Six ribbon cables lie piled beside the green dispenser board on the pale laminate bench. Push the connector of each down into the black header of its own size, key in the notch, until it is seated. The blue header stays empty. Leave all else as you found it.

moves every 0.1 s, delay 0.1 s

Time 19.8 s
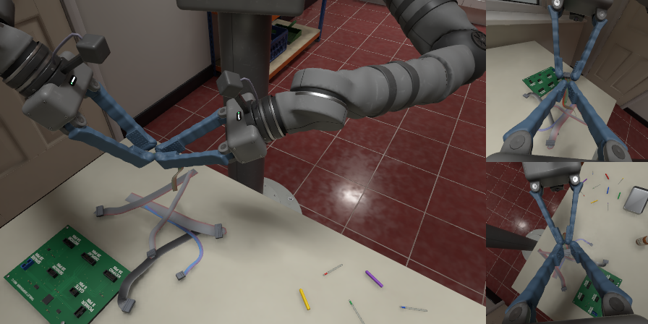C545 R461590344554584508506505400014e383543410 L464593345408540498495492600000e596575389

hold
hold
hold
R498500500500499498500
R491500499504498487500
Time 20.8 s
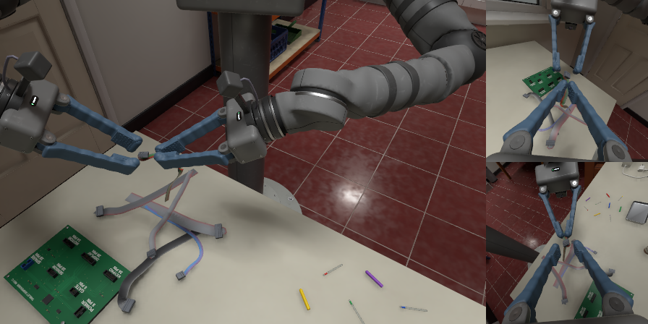C545 R455590343576563514510510401029e381553414 L464593345408540498495492600000e596575389

hold
R498500500500500496500
hold
hold
hold
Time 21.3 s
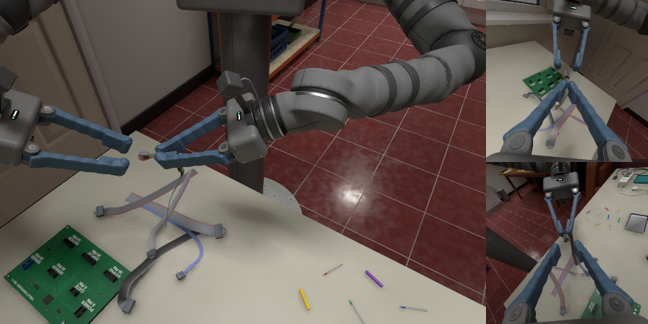C545 R453590343585551514512508401029e382560416 L464593345408540498495492600000e596575389

hold
hold
hold
hold
hold
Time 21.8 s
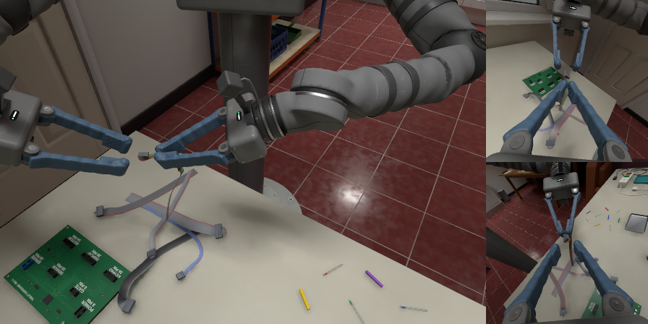C545 R453590343585551514512509401029e382560416 L464593345408540498495492600000e596575389

hold
hold
hold
hold
hold
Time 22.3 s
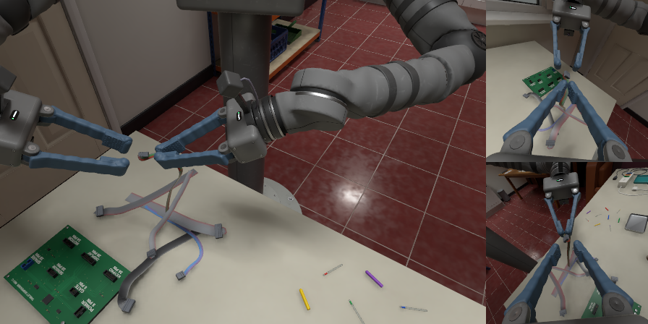C545 R453590343585551514512508401029e382560416 L464593345408540498495492600000e596575389

hold
hold
hold
hold
hold
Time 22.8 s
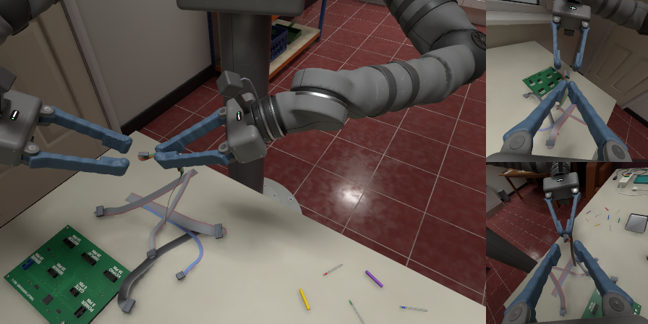C545 R453590343585551514512508401029e382560416 L464593345408540498495492600000e596575389

hold
hold
hold
hold
hold
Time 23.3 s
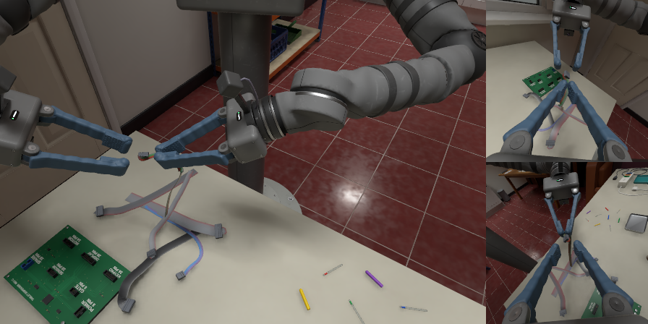C545 R453590343585551514512508401029e382560416 L464593345408540498495492600000e596575389

hold
hold
hold
hold
hold
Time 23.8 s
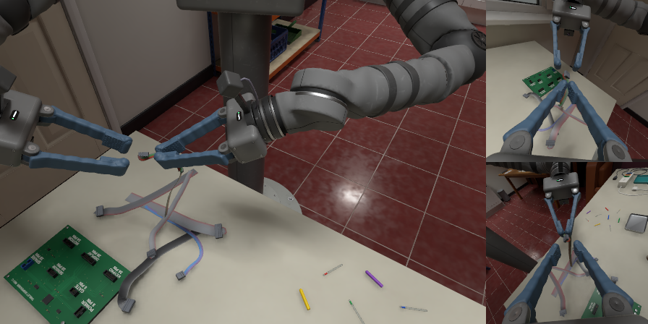C545 R453590343585551514512508401029e382560416 L464593345408540498495492600000e596575389

R501500500498499500497
R502500499487497498500e498515508
R504500499474494496500e495526516
R504501499463493494500
R504500499459492494500
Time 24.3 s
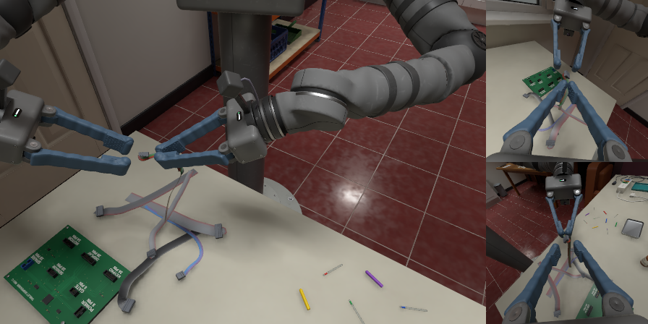C545 R454590343585551511515496401028e381563417 L464593345408540498495492600000e596575389

R504499499457492496500
R505498499457492498500
R506500499464494499500
R507501498473496499500
R508503498485498500500
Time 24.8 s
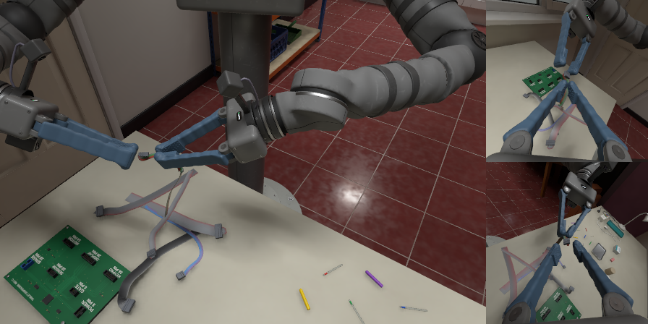C545 R456590342588548491524441423026e378576427 L464593345408540498495492600000e596575389

R509503499493499500500
R507503499
R505503499500500500482
hold
hold
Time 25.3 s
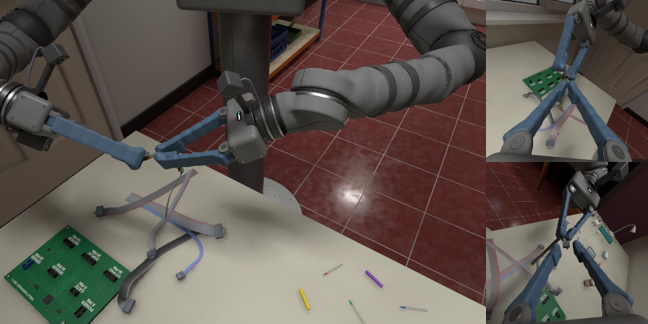C545 R458591342588546487525432432026e379579429 L464593345408540498495492600000e596575389

hold
hold
hold
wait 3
R500496503 L500501499
R500493506 L500503498
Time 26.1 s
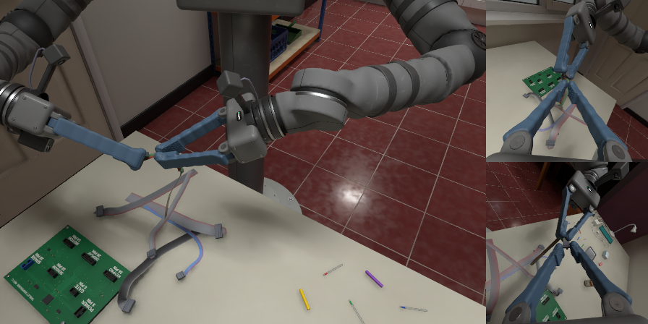C545 R459591342588546487525432431013e379579429 L464593345408540498495492600000e596575389

R502491509 L499504497
R504491510 L498504496
R507492510 L497504495
R508494509500499499500 L497503496500500500512
R507496506 L497502497
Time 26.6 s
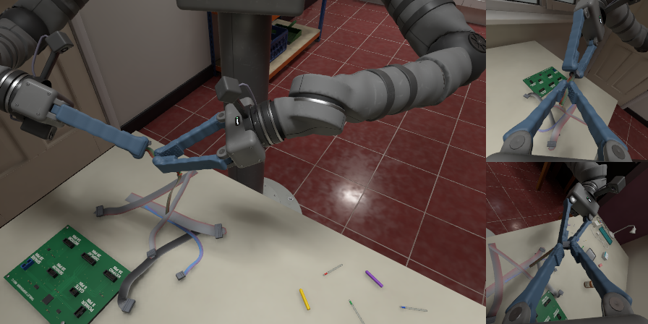C545 R460588345588546486525432431013e377579431 L464594344408539498495492600000e594576389

hold
hold
L500501499
hold
R499499500 L502499500500500500532
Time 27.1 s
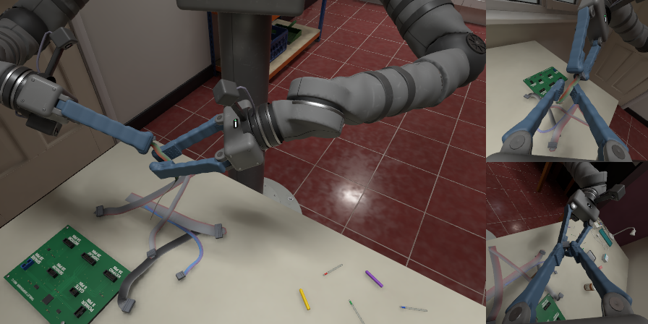C545 R462587346588545487525432432013e377579431 L463595343408539498495492600012e594576388

R493491499499500501500 L513494500
R486483496497499502500 L524489501
R485480486492498504500 L523490501
R488484474486496507500 L514494501
R495493457479493511500 L505498500
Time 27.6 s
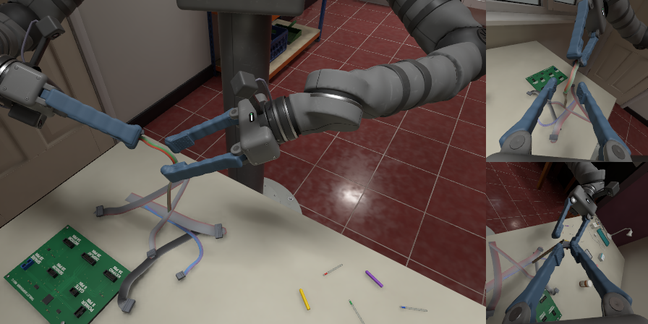C545 R458582344587547486528429436013e376576430 L469592343408540498495492600044e598574390

R501500444473490514500
R507506433469487518500
R510509427466486520500
R511512425466484522500
R511514427466483523500
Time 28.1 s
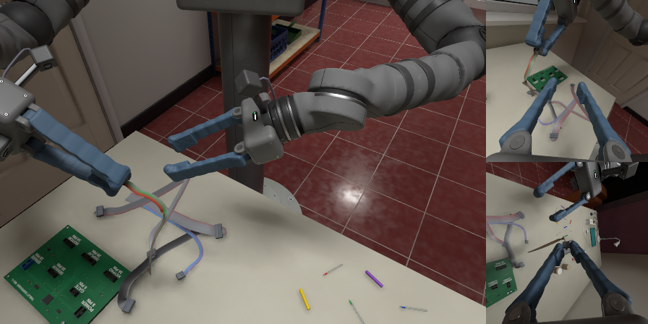C545 R459583319579557480552419474013e390569413 L470592343408540498495492600044e599574390

R507519435467481525500
R502524444468479526500
R493531458470477527500
R486537470472476527500
R477545484473474528500
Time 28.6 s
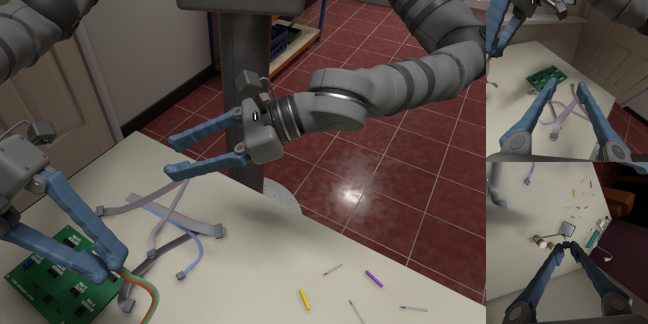C545 R460592296565571473576441527013e414555397 L470592343408540498495492600044e599574390

R470551495475472528500
R464557505477470528500
R460561513479469528500
R459561518482470526500
R459560520486473523500
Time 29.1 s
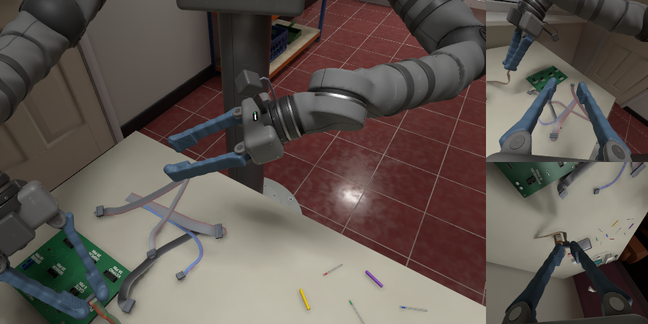C545 R447614296546583470569488572013e415559398 L470592343408539499495492600044e599574390

R462554519490480516500
R465549517494487510500
R470542514497494505500
R476536512
R485527508
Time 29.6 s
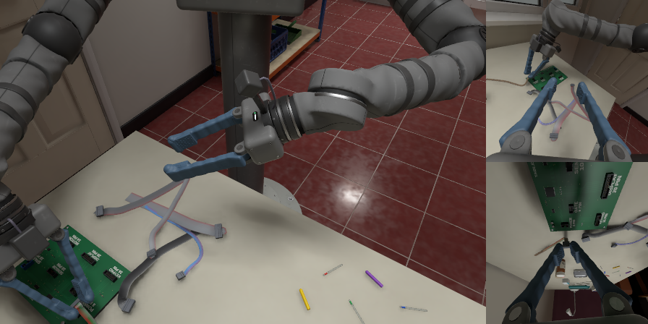C545 R432635303537588469550509586013e406572406 L470592343408539498495492600044e599574390

R492520504500500501500
R497512501
R500508500
R500504500
hold
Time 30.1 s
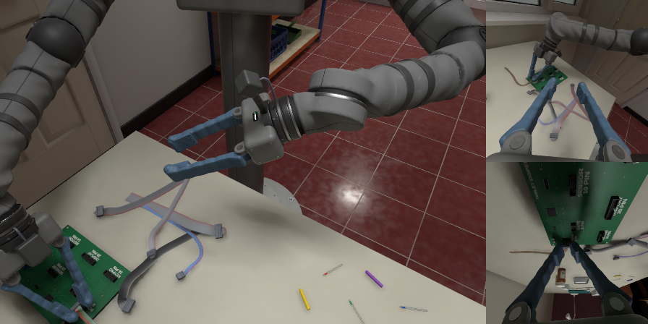C545 R429642304536588469550510586013e406575407 L470592343408539498495492600044e599574390

hold
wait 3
R501501500501499500500
hold
R502501500501498500500
hold
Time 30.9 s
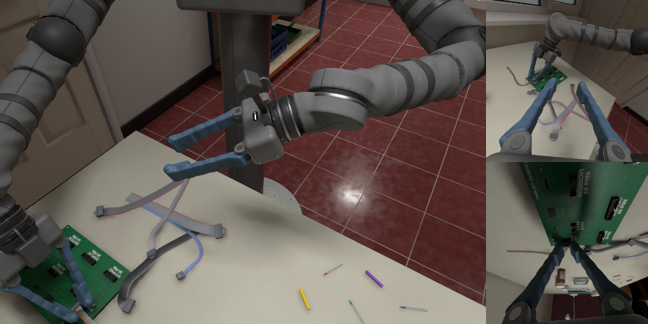C545 R429642304536588470549509587013e407574407 L470592343408539499495492600044e599574390

R502502500501497499500
R501503500501494500500
R500504501501491500500
R500504501501497501500
R500504501500504500500
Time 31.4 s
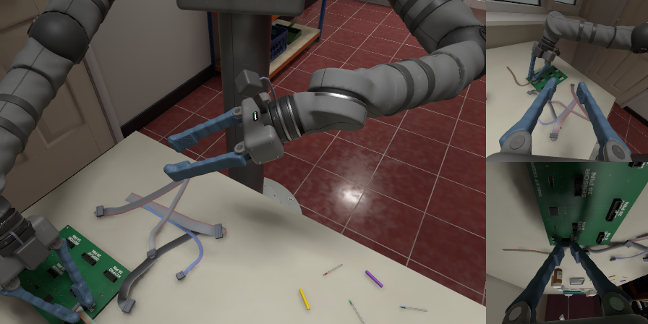C545 R430642304539588474543508590013e410571404 L470592343408539498495492600044e599574390

R499505500500511500500
R500505501499512499500
R500506501500505499500
R500506502500497500500
R500506503501494500500
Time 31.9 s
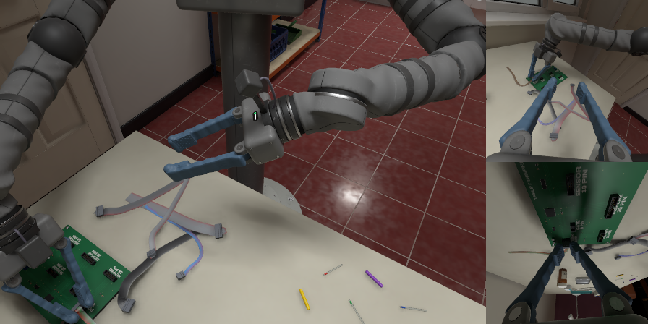C545 R429642304536588470552508585013e407575407 L470592343408539499495492600044e599574390

hold
hold
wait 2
R500504501
R500502501500500500500
R500500500499500499500
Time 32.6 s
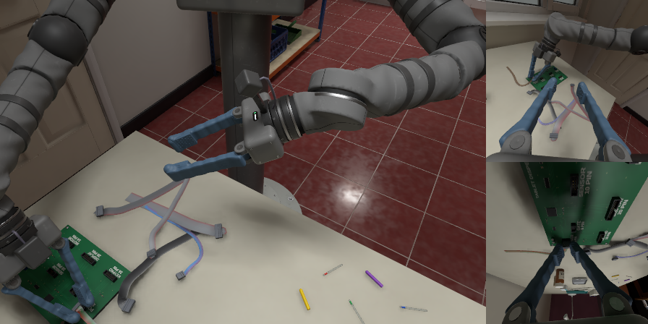C545 R430642304538588472548508588013e409573405 L470592343408539499495492600044e599574390

R500499500498500498500
R500498500497500497500
R500498500496499496500
R500498500497499496500
R500499500498500497500
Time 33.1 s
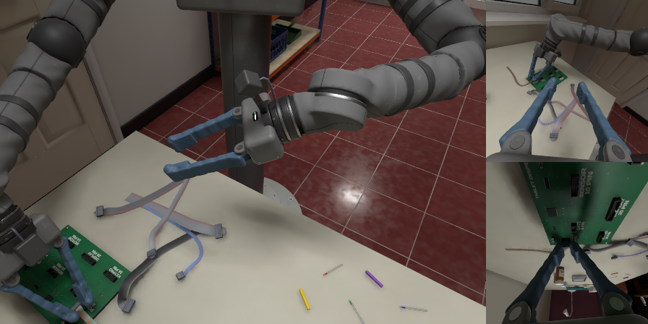C545 R430642304541586469547509588013e406575407 L470592343408539499495492600044e599574390

R500500500499500498500
R500501500499500499500
hold
R500502500
R500502500
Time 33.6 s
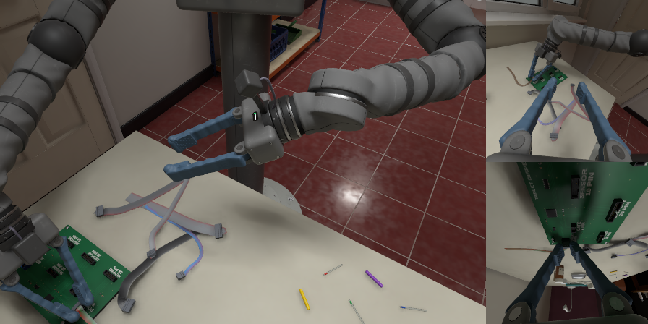C545 R430642304543584468547510587013e406576408 L470592343408539499495492600044e599574390

hold
R500503500
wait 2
R500503500500502500500
R500502500500504500500
R499502500500505500500e491504507
R499502500500506500500
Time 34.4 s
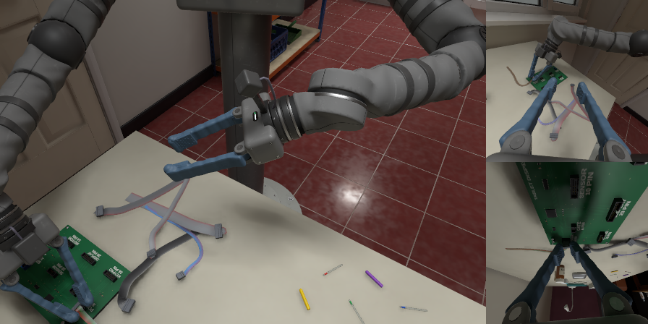C545 R430642304542584467549510587013e405577409 L470592343408539499495492600044e599574390

R500502500500506500500
R500503500500506500500
R500503501500505499500
R500503501500505499500
R500504501500502500500
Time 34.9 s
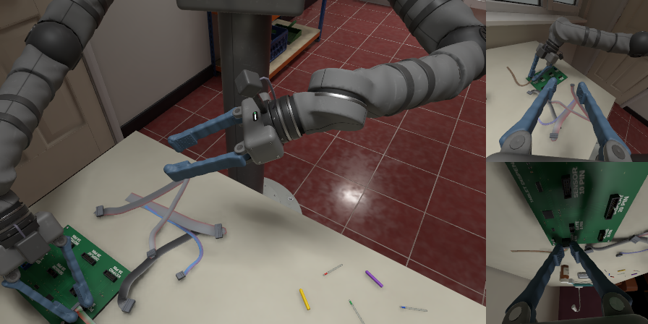C545 R429642304539584463556510582013e402579411 L470592343408539499495492600044e599574390

R500504501500498500500
R500505501500495500500
R500505501501494500500
hold
R500505501
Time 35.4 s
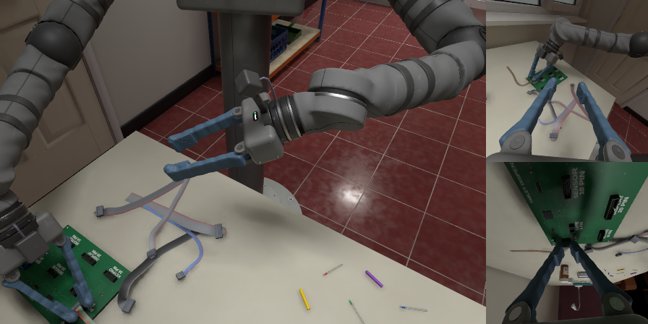C545 R429642304541584464555510583013e402578411 L470592343408539498495492600044e599574390

R500505501500499501500
hold
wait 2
R500503501
R500501500
R500500500
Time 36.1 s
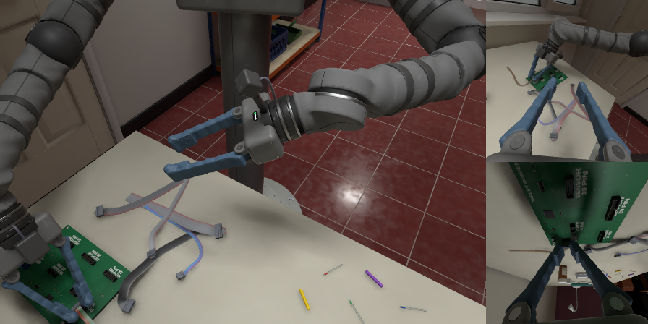C545 R429642304541584465553510584013e403578410 L470592343408539498495492600044e599574390

R500499500501499499500
R501498499501499498500
R501498499501498498500
hold
hold
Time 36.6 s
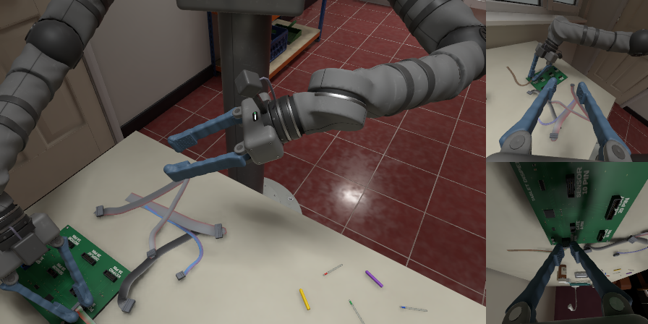C545 R429642304543584466552508585013e404577409 L470592343408539499495492600044e599574390

R501501500
R500502500
hold
R500502500
R500502500500497500500
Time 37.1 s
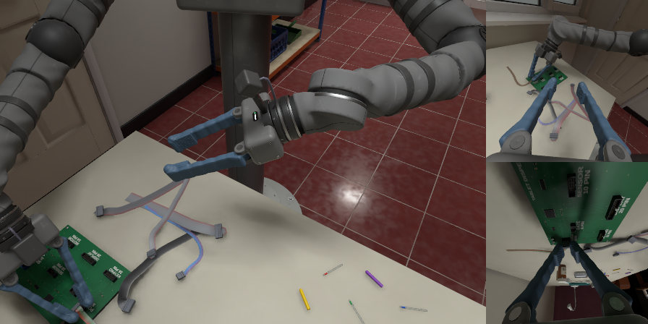C545 R430642304543584467551508586013e405576408 L470592343408539499495492600044e599574390

R500503501500495500500
R500503500500498500500
R500503500500503500500
R499503500500507500500
R499503500500508500500
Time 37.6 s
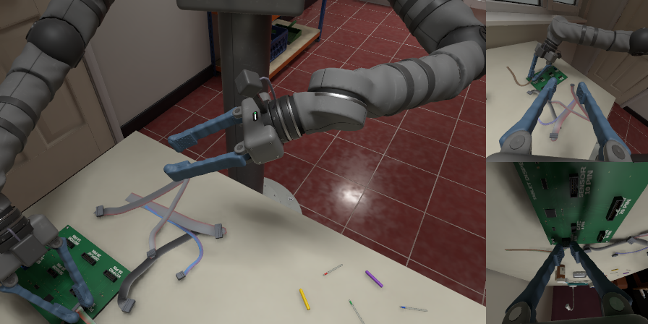C545 R430642304544584467550508586013e406575408 L470592343408539499495492600044e599574390

R499504501500503500500
R500505501500498500500
hold
hold
hold
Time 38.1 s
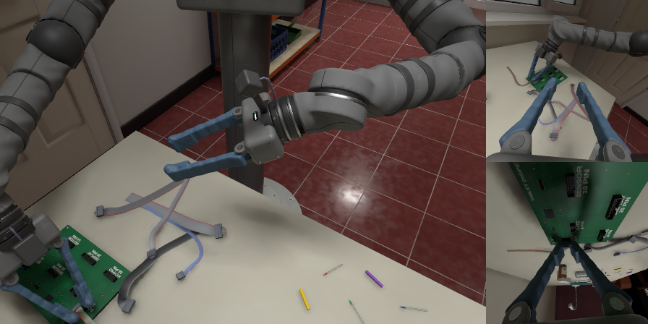C545 R430642304543584466552508585013e404577409 L470592343408539498495492600044e599574390

hold
R499503501
R500501501
R499501500501502500500
R499501500500504500500
R499501500500506500500
R499501500500507500500
R500501501500503500500
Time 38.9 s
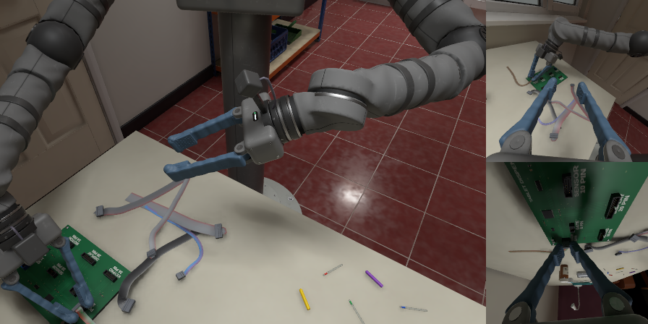C545 R430642304541584464556508583013e404578410 L470592343408539499495492600044e599574390

R500501501500499500500
R500501501500498500500
R500501500
R499501500500503500500
R499501500500505500500
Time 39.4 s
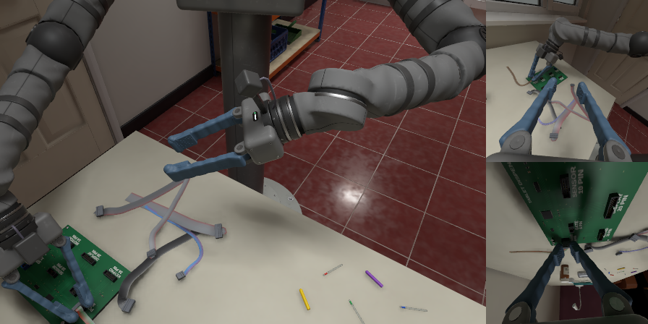C545 R430642304541584464556508582013e403578411 L470592343408539499495492600044e599574390

R500501500500503500500
R500501500500499500500
R500501500500497500500
R500501500500497500500
hold
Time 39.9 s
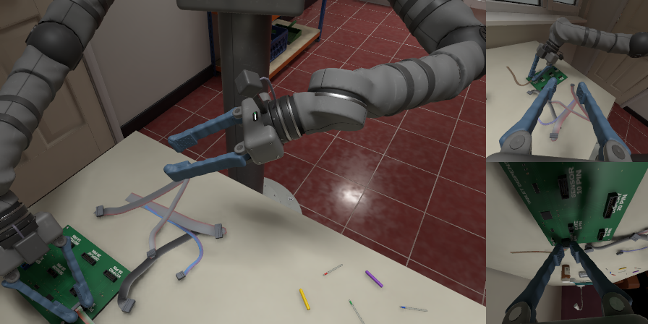C545 R429642304541584463557508582013e402579411 L470592343408539498495492600044e599574390

R500502500500500500500
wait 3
R501501500
R501500499
R501500499500502500500
R501500499500503500500
R501500499499503500500
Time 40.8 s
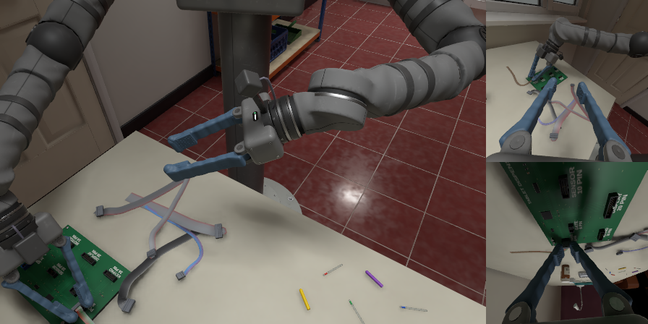C545 R429642304541584464557508581013e403578411 L470592343408539499495492600044e599574390

hold
R500500500500498500500
R501501500501496500500
hold
R501501500500500500500
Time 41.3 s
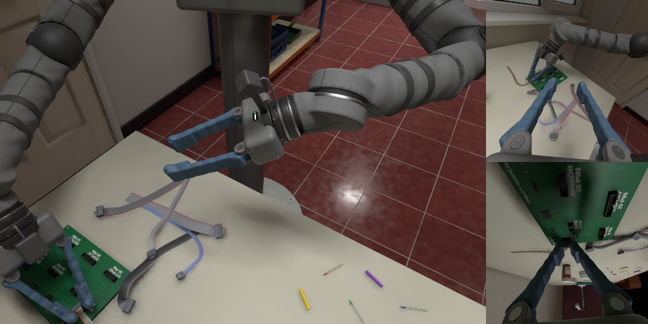C545 R430642304541584463558508581013e403579411 L470592343408539499495492600044e599574390

R500500500499503500500
R500501500
R500501500500501500500
R501501500500498500500
R501501500501497500500
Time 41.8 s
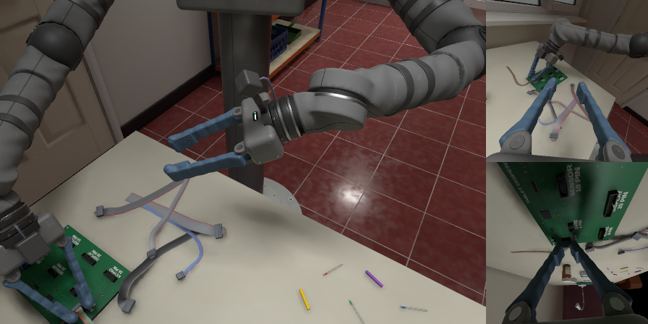C545 R430642304540583462559508580013e402579411 L470592343408539499495492600044e599574390

hold
hold
R500501500500501500500
hold
hold
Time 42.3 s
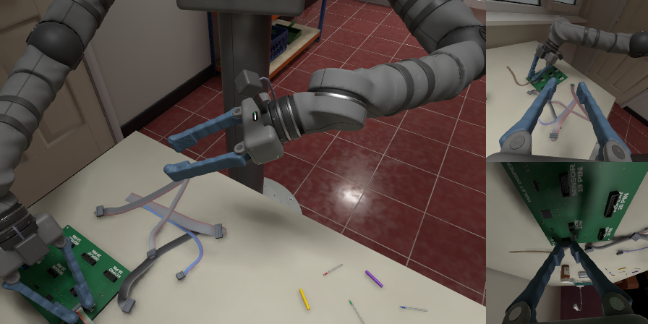C545 R430642304541584464557508582013e403578410 L470592343408539499495492600044e599574390

hold
R500501500500499500500
R500502500500498500500
hold
hold
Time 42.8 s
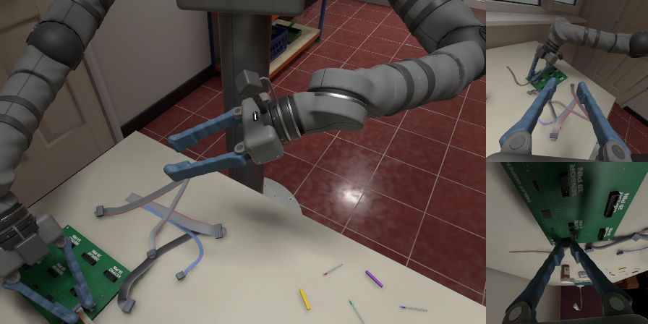C545 R430642304541584464557508582013e403578410 L470592343408539498495492600044e599574390

R500502500500502500500
R500503500500504500500
R499503500
hold
R499504501500500500500
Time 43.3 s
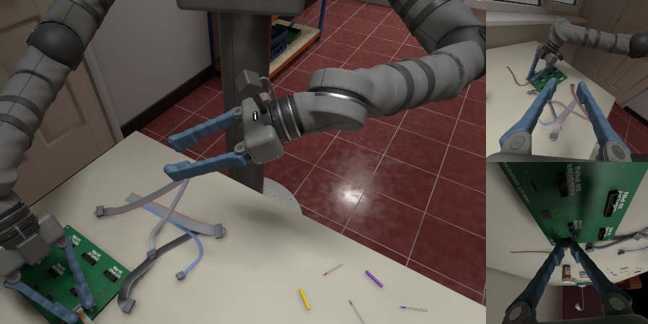C545 R430642304540584462559508580013e403579411 L470592343408539499495492600044e599574390

R499504501500499500500
hold
hold
hold
R499504501499499497500
R499503501498499494500
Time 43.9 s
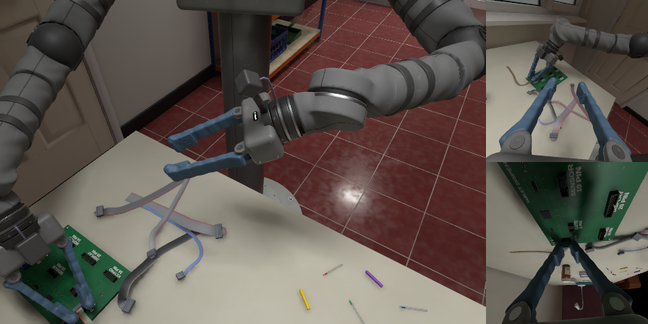C545 R430643304540583462558508581013e403579411 L470592343408539499495492600044e599574390

R498503501497500492500
R498504501496500492500
R498504501497501493500
R498505501
hold
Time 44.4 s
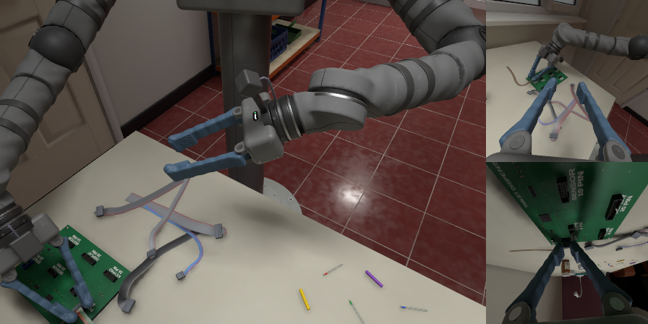C545 R430642304549576458559506581013e401581413 L470592343408539498495492600044e599574390

R499506501500500500500
hold
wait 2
R498507502
R498508502
R498509502
